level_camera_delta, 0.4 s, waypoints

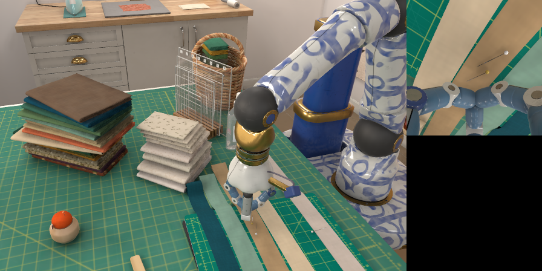R 96 519 529, 3 100 9, -95 5 -31, 0, tips 0 -6 133, 7 4 133, -6 4 133. Camera 545, 0 54 84, 100 -1 0

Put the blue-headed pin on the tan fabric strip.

R500511496500500500500t500506496i492495495m507496495
